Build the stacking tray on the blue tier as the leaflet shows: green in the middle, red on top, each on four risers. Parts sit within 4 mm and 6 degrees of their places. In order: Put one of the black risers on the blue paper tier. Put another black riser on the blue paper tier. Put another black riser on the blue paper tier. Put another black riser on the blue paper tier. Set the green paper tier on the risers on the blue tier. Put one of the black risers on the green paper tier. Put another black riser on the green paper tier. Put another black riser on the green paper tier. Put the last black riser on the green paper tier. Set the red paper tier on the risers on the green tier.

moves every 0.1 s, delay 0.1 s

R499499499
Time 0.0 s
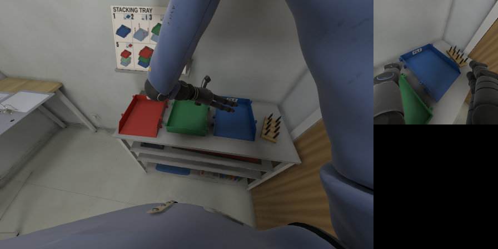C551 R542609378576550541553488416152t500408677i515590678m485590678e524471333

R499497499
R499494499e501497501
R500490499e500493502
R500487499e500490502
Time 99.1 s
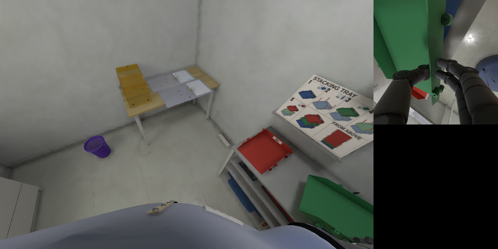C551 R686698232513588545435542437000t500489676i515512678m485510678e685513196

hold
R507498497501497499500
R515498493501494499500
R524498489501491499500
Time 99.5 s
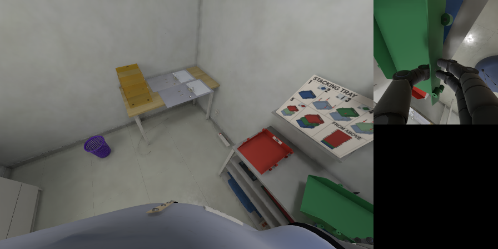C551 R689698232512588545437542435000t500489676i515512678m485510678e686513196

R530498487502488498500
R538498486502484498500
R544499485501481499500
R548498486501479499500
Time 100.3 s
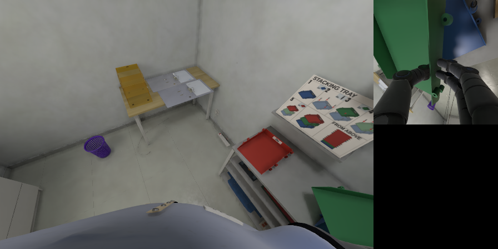C551 R724699221487588546481543412000t500489676i515512678m485511678e688519200

R547499497502478499500
R547498500502479498500
R546498502502479498500
R542498503502481499500
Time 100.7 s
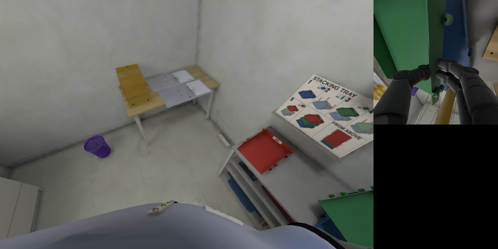C551 R745699220472588539512544411000t500489676i515512678m485510678e691533203

R537498503502484499500
R531498503502487499500
R523498504502491500500
R512497507502495500500
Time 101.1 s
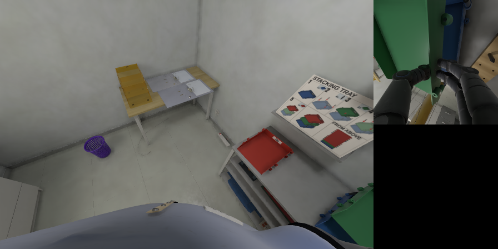C551 R762699221463587532533544417000t500489676i515512678m485511678e693550204

R501497510502497499500
R494496508e498534500
R491494504501500500500e496534499
R489494502e496530497
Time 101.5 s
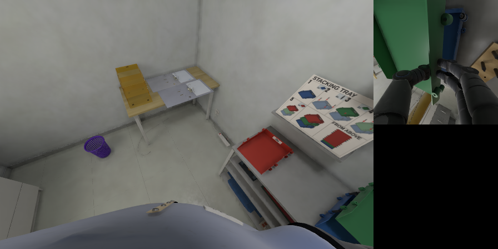C551 R767700221462587531537544418000t500489676i515512678m485511678e692565204

Re497520497
Re498512498
Re498512499
Re499510498
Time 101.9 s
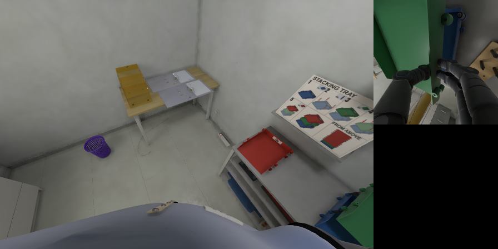C551 R767700220462587531536544418000t500489676i515512678m485511678e692570204

Re499508498
R489496506501499501500e498508498
Re498511498
R489496506
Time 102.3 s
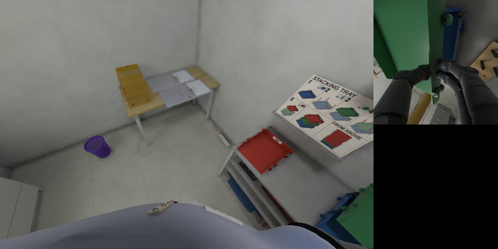C551 R766699220462587530537545418000t500489676i515512678m485511678e692569204

R490496507502500501500
hold
hold
hold
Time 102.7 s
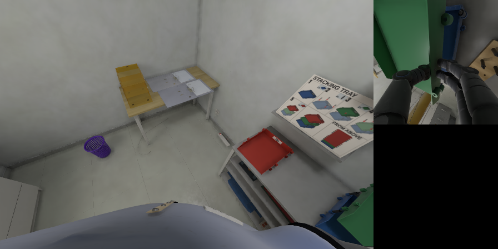C551 R766699220461587531536545418000t500489676i515512678m485511678e692570203

R493502509
R495505507e495527496
R496507504e494529495
R497506504e491539493
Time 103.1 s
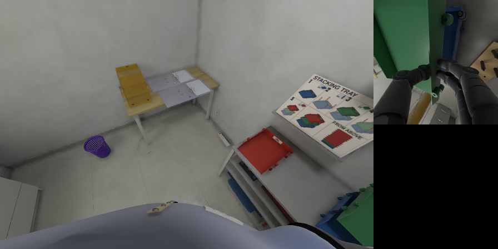C551 R767700220461587531536545418000t500489676i515512678m485511678e692571203

R500510502e488552490
R502514501502500501500
R501512500
R500506500
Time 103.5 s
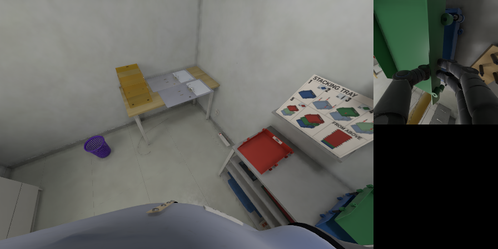C551 R769706220460586531536546419000t500489676i515512678m485511678e689584200

R498500501502499500500
hold
R496497501501500500500
hold
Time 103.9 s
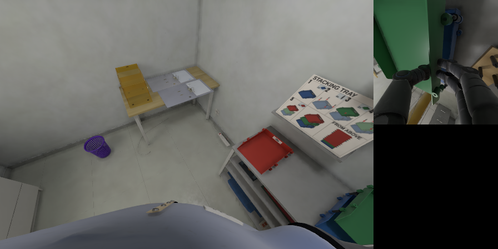C551 R770708220460586532536547419000t500489676i515512678m485511678e687590199

R496497501
hold
hold
hold
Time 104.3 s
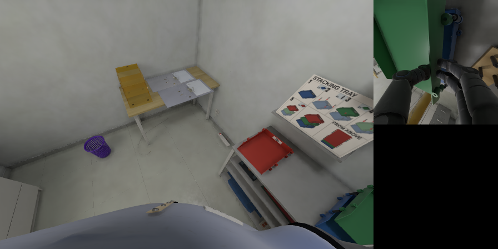C551 R770708220460586532536547419000t500489676i515512678m485511678e687590199

hold
R495496502
R494496503
hold
hold
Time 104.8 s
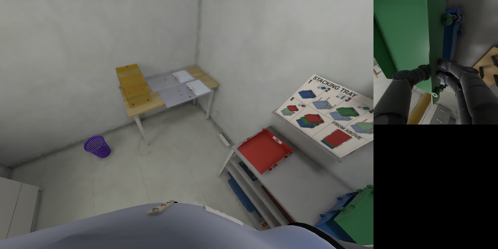C551 R769708220460586532536546419000t500489676i515512678m485511678e688589199

hold
hold
R500498498
R502499495
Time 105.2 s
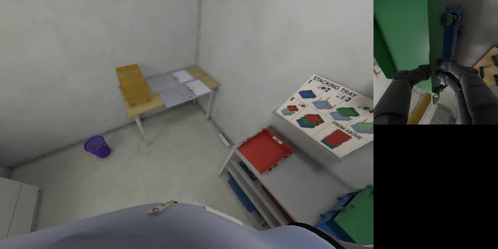C551 R770708220460586532536546419000t500489676i515512678m485511678e688589199

R500499495
R498498498
R496499499
R496499500
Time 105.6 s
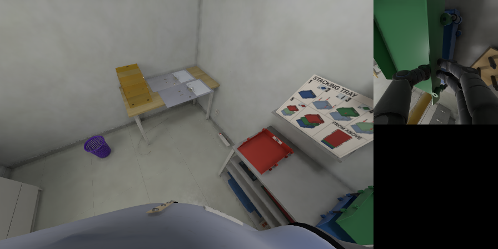C551 R771709219460586532536547419000t500489676i515512678m485511678e686594199

R496499500
R496501500
R496502500
R496504500
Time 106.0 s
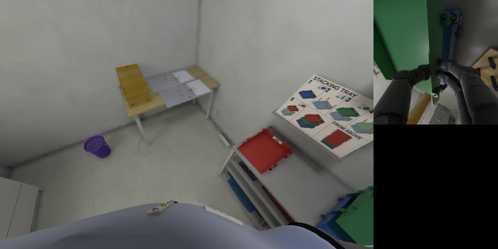C551 R772709218460586532536547419000t500488676i515511677m485510678e686595199

R496506501500500500500
R495508501i500485495m500488496
R495510501t500522489i500483493m500484493
R494511501500500500500
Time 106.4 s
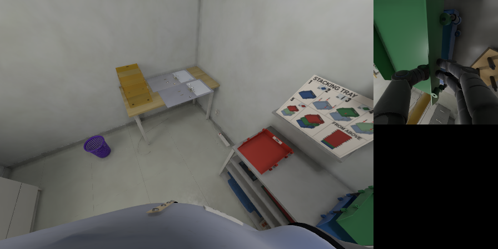C551 R773710219460586531536546419000t500487676i515510677m485508677e687597200

R494511501
hold
hold
hold
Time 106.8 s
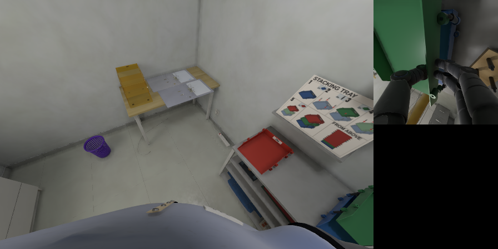C551 R773711218461587531537545419000t500485677i515506675m485505675e687599200

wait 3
R493501501
R493493502500501500500
R493484504
R491474507
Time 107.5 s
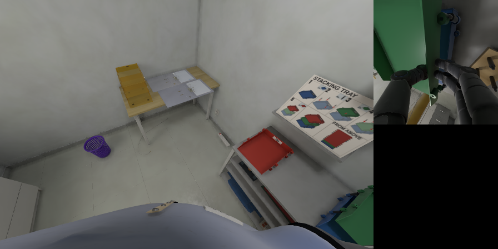C551 R772710218461587530536545418000t500485677i515507676m485505676e687595200

R486476510500500500500e506480506
R484485513e502496508
R485494516e497515506
R486498514e496516505
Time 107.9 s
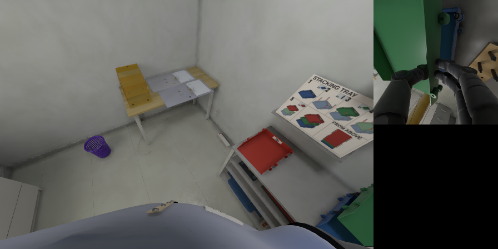C551 R768703220462588529536543417000t500485677i515507676m485506676e690581202

R488498507e498507500
Re499501499
hold
R491495501502500501500
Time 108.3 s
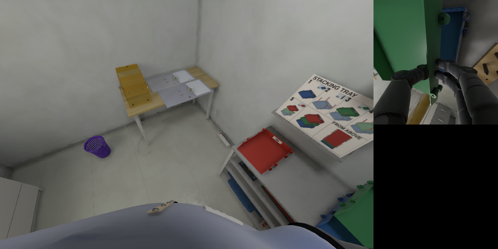C551 R767703223461588529536543417000t500485677i515507676m485506676e689586204

hold
hold
hold
hold
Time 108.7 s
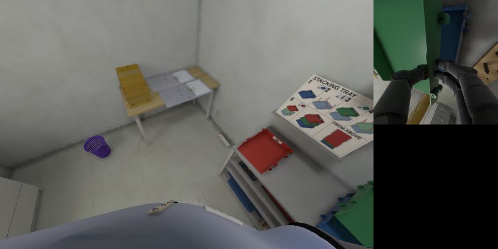C551 R767703223461587529536544418000t500485677i515507676m485506676e690584203

hold
R496498499500500500500
R501500494500500499500
R503501492500500498500
R504501492499500498500i500485494m500487494e496515498
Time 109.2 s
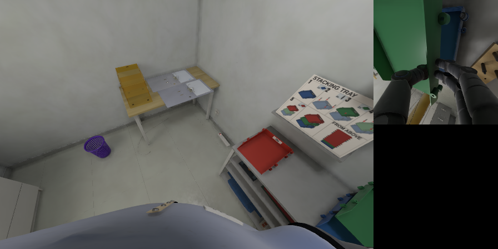C551 R768704221461588529536543417000t500486677i515507676m485506676e689584202

R502501494
R499500497500499500500
R497498499
hold
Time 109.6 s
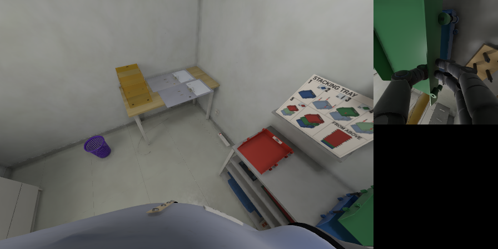C551 R771705218462589527537541416000t500485677i515507676m485506676e689586201

hold
hold
hold
hold
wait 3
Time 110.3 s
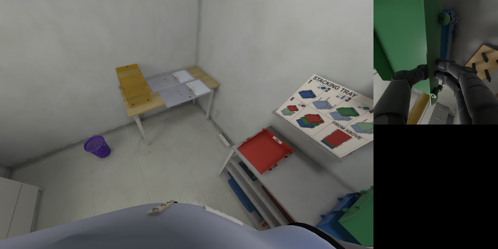C551 R771705217462589526537540416000t500486677i515507676m485506676e689586201

R495498504
hold
hold
R495497503
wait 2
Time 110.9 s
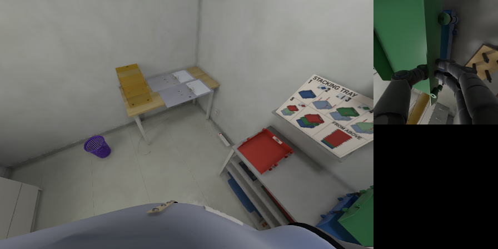C551 R771705218462589526537540416000t500486677i515507676m485506676e689587201

R496498501
R497499500
R496500501
R496500502
R496500502
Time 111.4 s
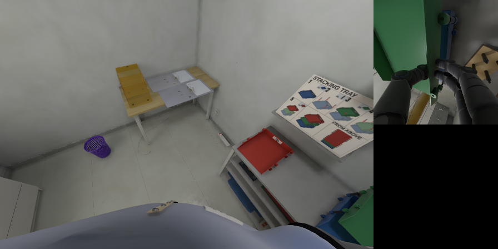C551 R772706217462589526537540416000t500486677i515507676m485506676e688588201

R495499502
R495500502
R495500502t500524488i500484492
R495501502
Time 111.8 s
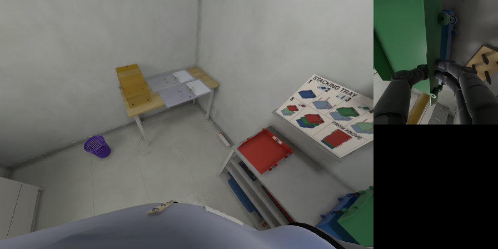C551 R772707217462589526537540416000t500486677i515507676m485506676e688590201

R496501502
R495502502
R496502502500500499500
R496502502
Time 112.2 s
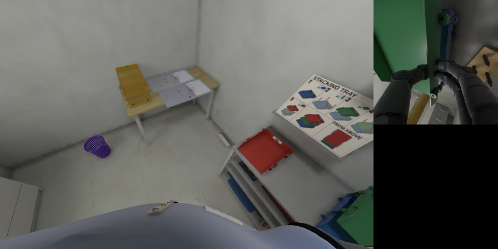C551 R772709218462589526537541416000t500486677i515507676m485506676e687592201

R496501501500500499500
R495501501
hold
hold
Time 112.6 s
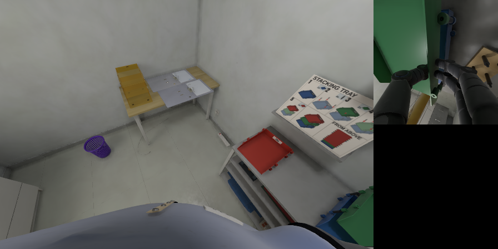C551 R772710218463589526537539416000t500486677i515506676m485506676e687593202

hold
hold
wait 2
R495501501
R495501501500501500500
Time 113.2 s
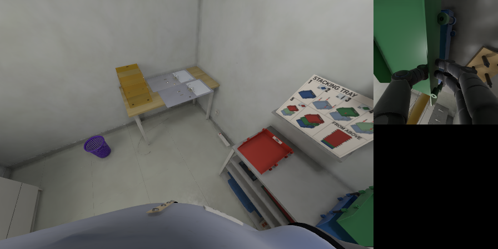C551 R772710218463589526537540416000t500486677i515506676m485506676e687593202

hold
hold
hold
R495501502501499499500
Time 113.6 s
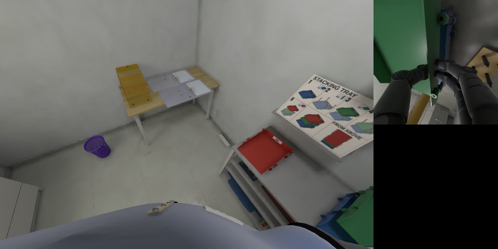C551 R773710218463589526537539416000t500486677i515506676m485506676e687593202

hold
R494501502500499500500
hold
hold
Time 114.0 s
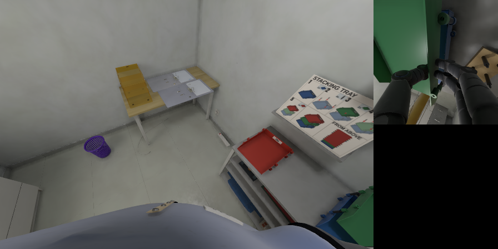C551 R772710218463589525538539417000t500486677i515506676m485505676e687594202

hold
R495501501500501500500
hold
hold
hold
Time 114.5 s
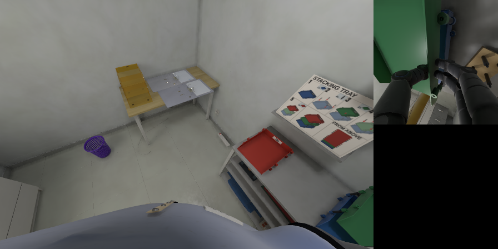C551 R773710218463589525538539416000t500486677i515506676m485506676e687594202

hold
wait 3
R494494502
R494487502t500523489i500485493m500486493
R494478503501500500500
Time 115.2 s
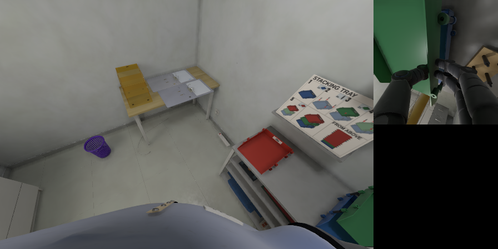C551 R772709218463589525537539416000t500486677i515507676m485506676e687593202

R492472505
R487476509
R484484513e498508506
R484492512e497514502
